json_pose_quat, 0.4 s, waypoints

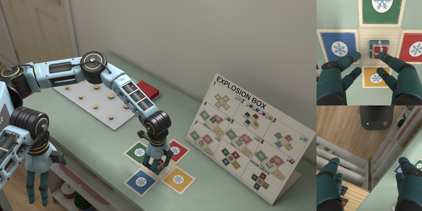R 333 -103 294, 0 0 -100, 0 100 0, 112, tips 19 -66 131, 19 66 131, -19 66 131, -19 -66 131. L 581 190 47, 0 1 -100, 50 87 1, 33, tips 18 25 131, 19 -24 131, -19 -24 131, -19 24 131. Base. Camera 738 -625 1121, -14 72 -68, 98 19 0
{"right": {"position": [0.333, -0.103, 0.294], "rotation": [0.001, 0.000, -1.000, 0.000], "gripper": 0.112, "thumb": [0.019, -0.066, 0.131], "index": [0.019, 0.066, 0.131], "middle": [-0.019, 0.066, 0.131], "ring": [-0.019, -0.066, 0.131]}, "left": {"position": [0.581, 0.190, 0.047], "rotation": [0.001, 0.259, 0.966, 0.004], "gripper": 0.033, "thumb": [0.018, 0.025, 0.131], "index": [0.019, -0.024, 0.131], "middle": [-0.019, -0.024, 0.131], "ring": [-0.019, 0.024, 0.131]}, "base": [0.000, 0.000, 0.000]}

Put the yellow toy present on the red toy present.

{"left": {"position": [0.546, 0.245, 0.079], "rotation": [0.000, 0.263, 0.965, 0.002], "gripper": 0.020, "thumb": [0.018, 0.020, 0.130], "index": [0.019, -0.018, 0.130], "middle": [-0.019, -0.018, 0.130], "ring": [-0.019, 0.018, 0.130]}}
